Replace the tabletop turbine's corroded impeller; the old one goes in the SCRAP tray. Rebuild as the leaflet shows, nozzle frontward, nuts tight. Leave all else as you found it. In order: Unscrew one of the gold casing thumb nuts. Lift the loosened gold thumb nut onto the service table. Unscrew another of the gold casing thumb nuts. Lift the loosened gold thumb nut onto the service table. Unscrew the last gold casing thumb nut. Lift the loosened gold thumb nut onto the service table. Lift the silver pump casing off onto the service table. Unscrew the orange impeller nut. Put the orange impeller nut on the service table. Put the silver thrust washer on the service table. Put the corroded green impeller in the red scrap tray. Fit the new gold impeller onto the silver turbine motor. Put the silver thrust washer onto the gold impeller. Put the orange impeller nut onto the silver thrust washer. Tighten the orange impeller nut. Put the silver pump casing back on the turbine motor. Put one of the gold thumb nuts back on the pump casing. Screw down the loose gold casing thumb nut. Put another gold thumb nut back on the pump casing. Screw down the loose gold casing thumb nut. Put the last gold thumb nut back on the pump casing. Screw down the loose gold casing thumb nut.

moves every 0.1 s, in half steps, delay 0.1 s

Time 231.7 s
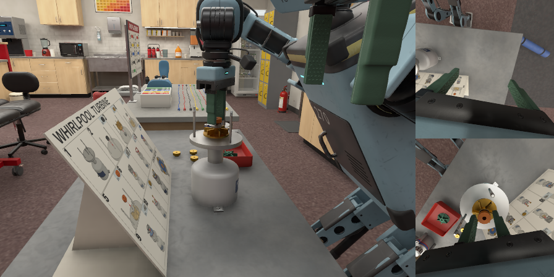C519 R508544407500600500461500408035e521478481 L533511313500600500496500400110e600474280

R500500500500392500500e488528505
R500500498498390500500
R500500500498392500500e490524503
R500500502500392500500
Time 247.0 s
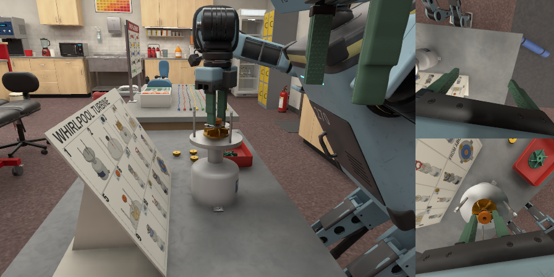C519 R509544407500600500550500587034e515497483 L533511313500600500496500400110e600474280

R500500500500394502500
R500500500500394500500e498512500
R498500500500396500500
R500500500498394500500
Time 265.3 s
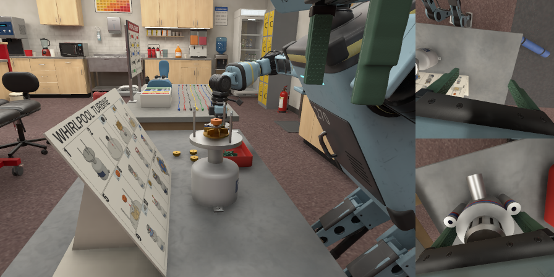C519 R518590523501600500510500401104e582516560 L533511313500600500496500400110e600474280

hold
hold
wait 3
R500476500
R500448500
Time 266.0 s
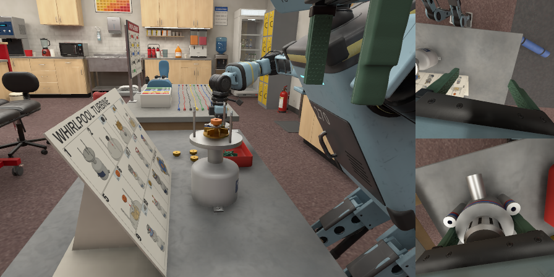C519 R518590523501600500510500401091e582516560 L533511313500600500496500400110e600474280

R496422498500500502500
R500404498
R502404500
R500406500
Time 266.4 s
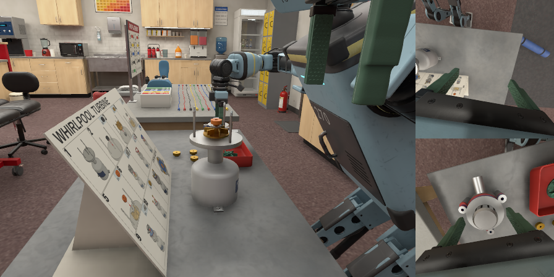C519 R518572523500600500510500400092e585514561 L533511313500600500496500400110e600474280

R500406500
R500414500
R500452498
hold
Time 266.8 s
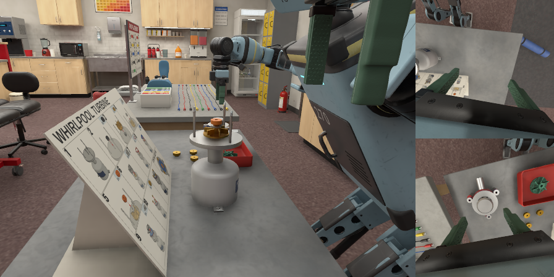C519 R518553523500600500510500400081e584511561 L533511313500600500496500400110e600474280

hold
R498520500500498500529
R498540500500494500500
R498554500500492500500
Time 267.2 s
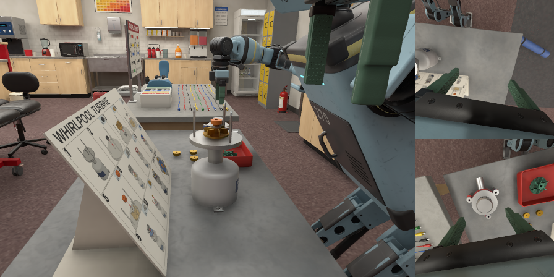C519 R518556523500600500511500401096e583511561 L533511313500600500496500400110e600474280

R496556500500494500500
R496546500500496500500
R498534500
R500518500
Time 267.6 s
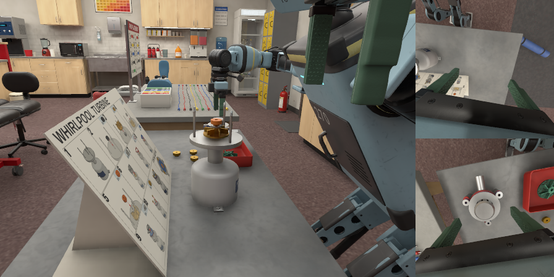C519 R517567523500600500515500401110e584513561 L533511313500600500496500400110e600474280

hold
hold
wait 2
R500516500500500500494
R500534500
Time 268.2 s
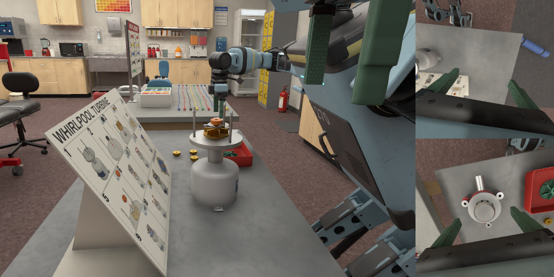C519 R517568523500600500515500401110e584514561 L533511313500600500496500400110e600474280

R500542500
R498540500
R500538500
R500532500
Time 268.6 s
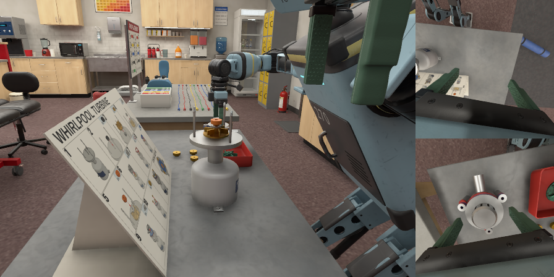C519 R517576523500600500515500401104e583515561 L533511313500600500496500400110e600474280

R500518500
hold
hold
R500500500500500500475
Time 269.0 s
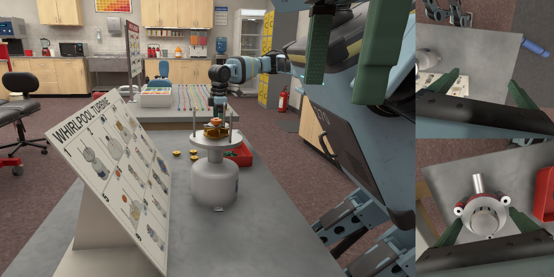C519 R517580523500600500515500401104e583516561 L533511313500600500496500400110e600474280

hold
hold
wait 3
R500496500
R500492500
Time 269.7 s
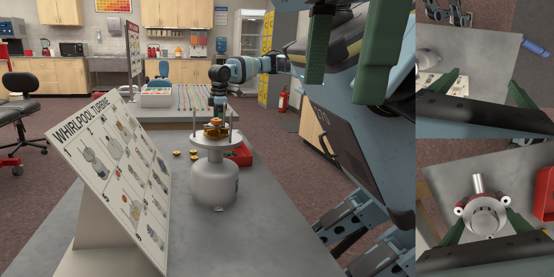C519 R517580523500600500515500401090e583516561 L533511313500600500496500400110e600474280

R502492500500502502500
R504496502500506502500
R502498502500508500500
R502498500500506500500
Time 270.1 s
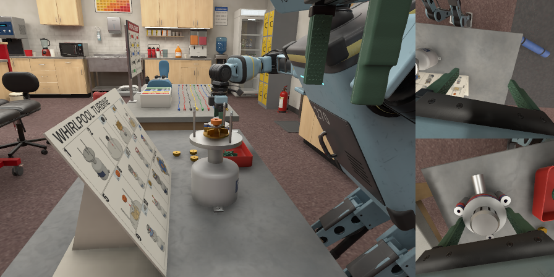C519 R517580523500600500513500401090e584516561 L533511313500600500496500400110e600474280

R502498500500504500500
hold
hold
R500500500
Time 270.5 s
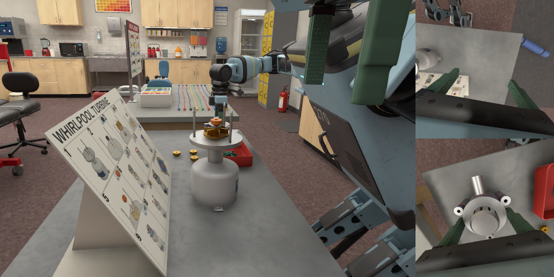C519 R518580523500600500510500401090e584516561 L533511313500600500496500400110e600474280

R500502500
hold
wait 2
R498498500
hold
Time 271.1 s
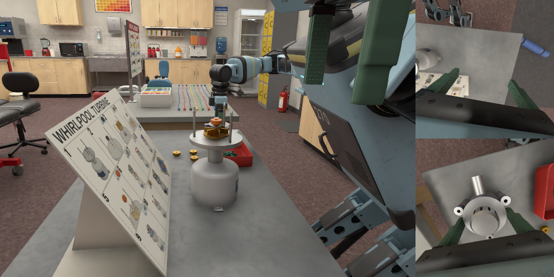C519 R518580523500600500510500401090e584516561 L533511313500600500496500400110e600474280

R500500500
R500502500
hold
hold
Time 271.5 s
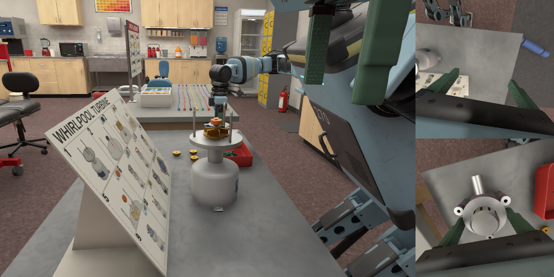C519 R518580523500600500510500401090e584516561 L533511313500600500496500400110e600474280

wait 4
R502498498
R502500498
R500500500
hold
hold
hold
R500500500500500500516
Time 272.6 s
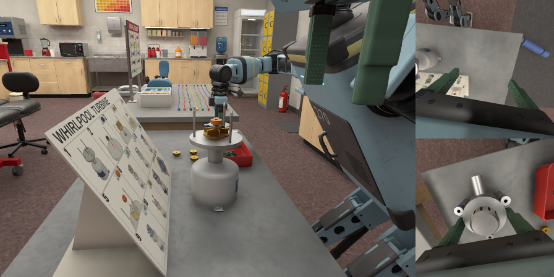C519 R518580523500600500510500401090e584516561 L533511313500600500496500400110e600474280

hold
hold
hold
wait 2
R500512500
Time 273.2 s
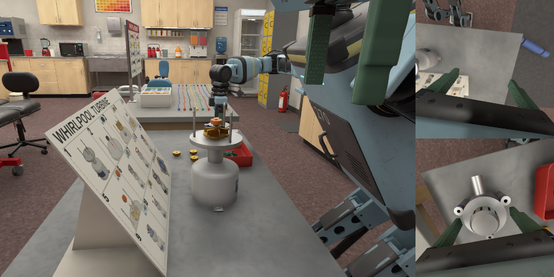C519 R518580523500600500510500401106e584516561 L533511313500600500496500400110e600474280

R500530500
R500542502
R500542502
R502530500
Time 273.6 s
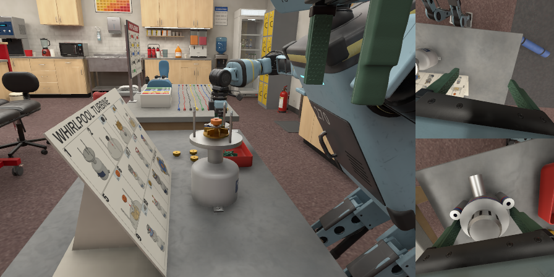C519 R518586523500600500510500401106e583517561 L533511313500600500496500400110e600474280

hold
R500502500
hold
hold
R500500500500500500474
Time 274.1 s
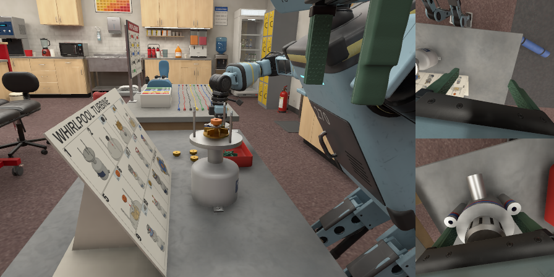C519 R518590523500600500510500401106e583518561 L533511313500600500496500400110e600474280

hold
hold
R500500500
hold
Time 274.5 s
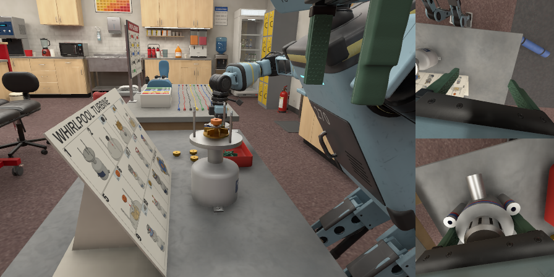C519 R518590523500600500510500401091e583518561 L533511313500600500496500400110e600474280

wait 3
R500476500
R500450500
R498422498
R498402498
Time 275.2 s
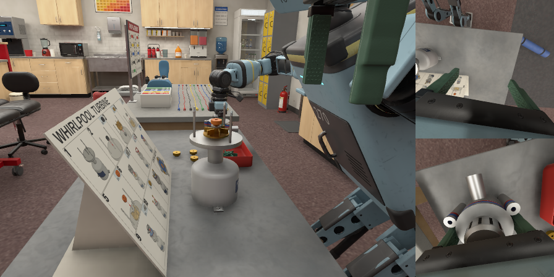C519 R518584524500600500510500401091e584517561 L532511313500600500496500400110e600474280

R498392500
R498390500
R500390500e494476500 Le500500500
R500390498
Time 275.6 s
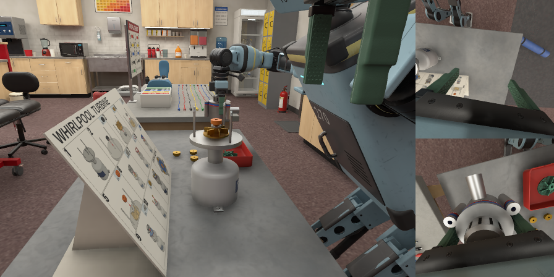C519 R518562524500600500510500400091e585514561 L533511313500600500496500400110e600474280

R498388498
R498392494
R497392482
R496398468
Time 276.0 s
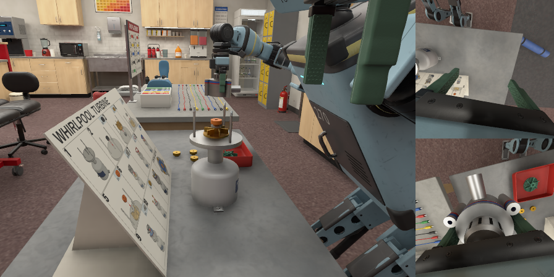C519 R518540523500600500510500400091e581509560 L533511313500600500496500400110e600474280

R494412445e453454483
R491428425
R490448411
R488468401
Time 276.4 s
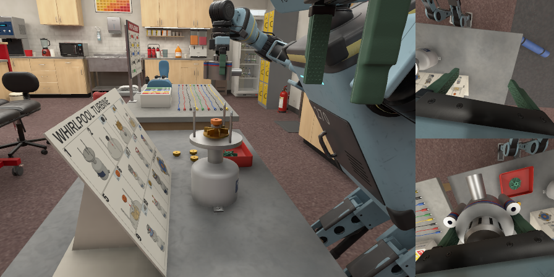C519 R516524510500600500510500400091e571500556 L533511313500600500496500400110e600474280

R489484397
R489492397
R489496397e437464452
R489496397e437464446
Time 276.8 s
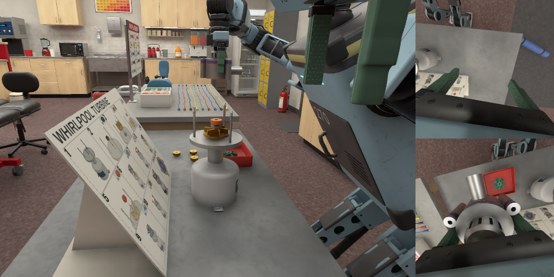C519 R513522488500600500510500400091e556493548 L533511313500600500496500400110e600474280

R487494397e438468442
R487494397498502500500e438470434
R489496397e441472428
R489496397500500500500e443476424
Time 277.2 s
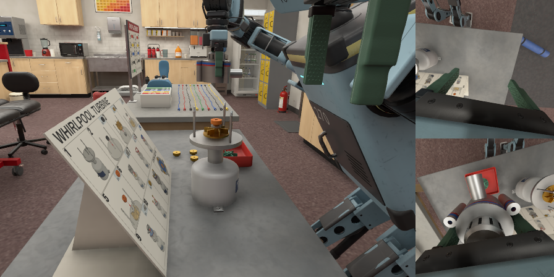C519 R510522466500600500509500400091e542486535 L533511313500600500496500400110e600474280

R489494395e447476418
R489494397e455474415
R487496397e460478411
R487496399e464484409
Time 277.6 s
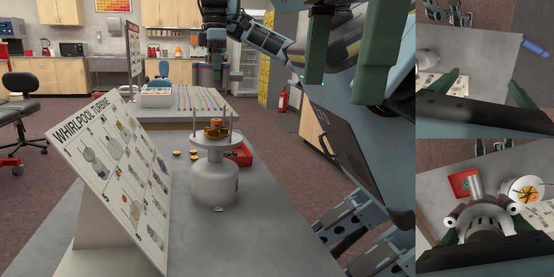C519 R508522443500600501509501400091e531481517 L533511313500600500496500400110e600474280

R489494397e470486410
R489494399498500500500e474490406
R488494403e482490409
R490496413e487494417
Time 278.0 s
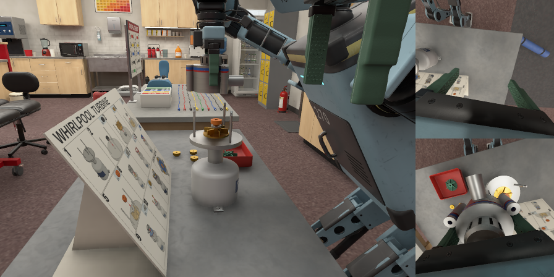C519 R505523421500600500509500400091e523478497 L533511313500600500496500400110e600474280

R492494435e494496437
R493494457e497500460
R494492476e500498474
R497492484e501496482
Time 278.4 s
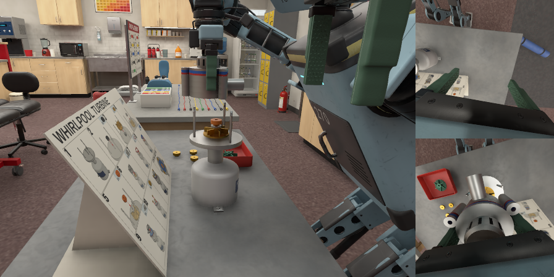C519 R503523408500600500509500400091e521478483 L533511313500600500496500400110e600474280

R501494490e501498490
R500492496e500498496
Re502498502
hold
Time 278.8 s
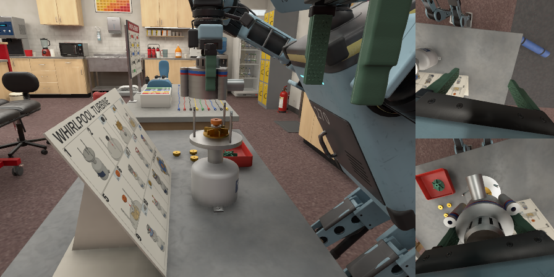C519 R503523406500600500509500400091e521478480 L533511313500600500496500400110e600474280

hold
hold
hold
R512502501
R524512504
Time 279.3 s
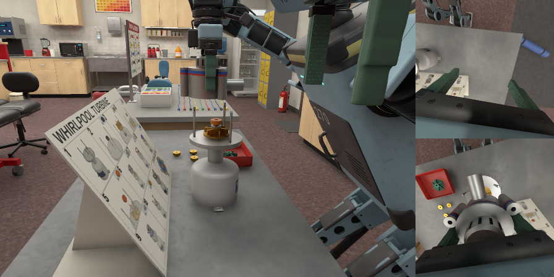C519 R503523406500600500509500400091e521478480 L533511313500600500496500400110e600474280

R526514504
R522512503
R514510501
R506508500
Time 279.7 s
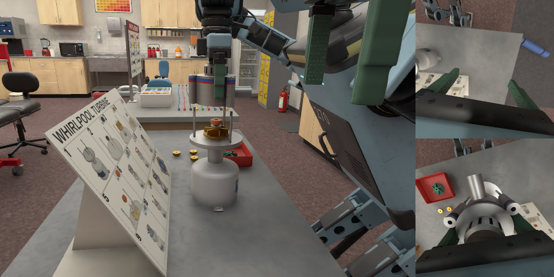C519 R508528407500600500509500400091e521479482 L533511313500600500496500400110e600474280

R502506500
R502506500
hold
hold
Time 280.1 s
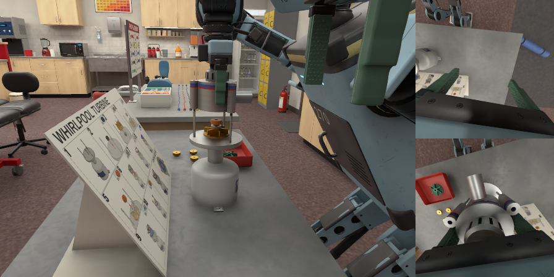C519 R509531407500600500509500400091e520480483 L533511313500600500496500400110e600474280

hold
hold
hold
R502492500
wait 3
R502502500
R502512500
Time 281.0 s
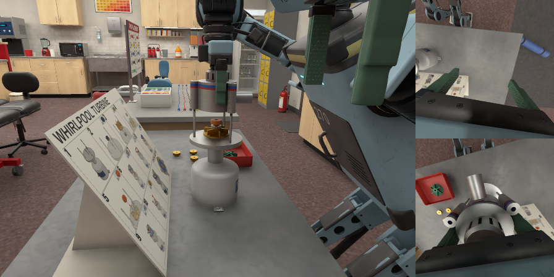C519 R509531407500600500509500400091e520480483 L533511313500600500496500400110e600474280

R500508500e500500498
Re502496498
hold
R502492500
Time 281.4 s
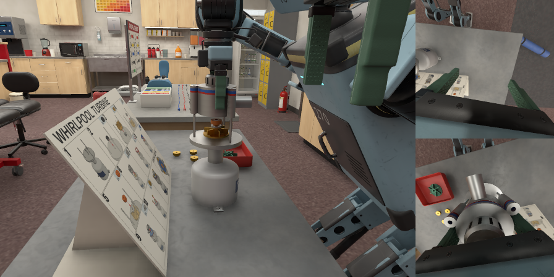C519 R509533407500600500509500400091e520481483 L533511313500600500496500400110e600474280

hold
hold
R500510500
R500526500
R502534502
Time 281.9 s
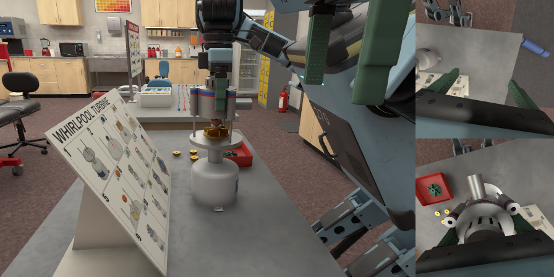C519 R509536407500600500509500400091e520482483 L533511313500600500496500400110e600474280

R502530500
R502524500e496508498
R502518500e498504500
R500516500e498504498
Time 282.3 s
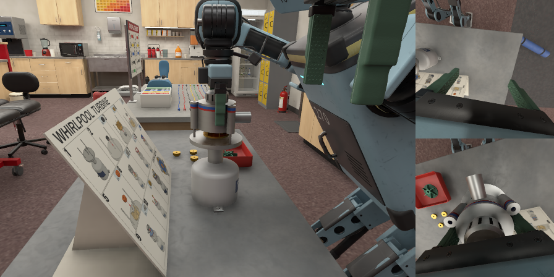C519 R509543407500600500509500400091e518486483 L533511313500600500496500400110e600474280

R500514500
R502504500
hold
hold
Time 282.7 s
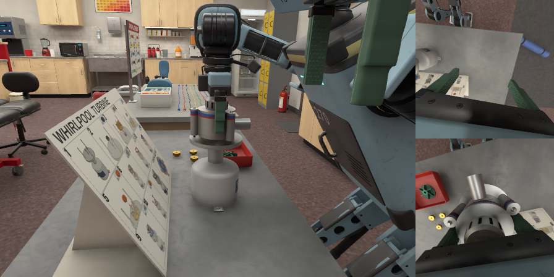C519 R509547407500600500509500400091e517487483 L532511313500600500496500400110e600474280

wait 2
R500498500
R500502500
R500506500
R502504500
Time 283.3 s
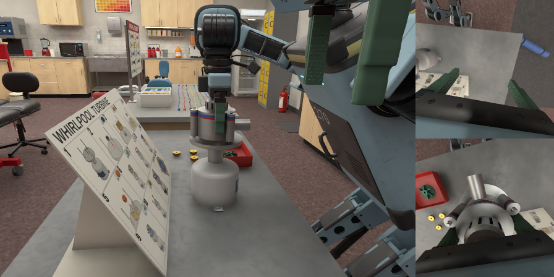C519 R509548407500600500509500400091e517488483 L533511313500600500496500400110e600474280

R502500500
hold
hold
R500494500500500500500
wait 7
R500500500500500500517
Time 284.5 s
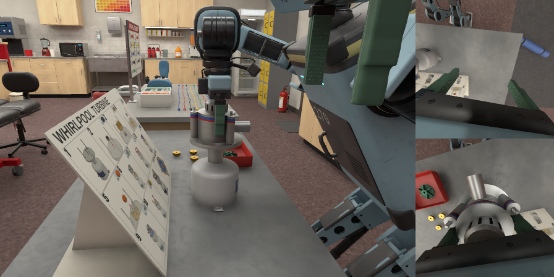C519 R509549407500600500509500400091e517488483 L533511313500600500496500400110e600474280

hold
hold
hold
R502496500
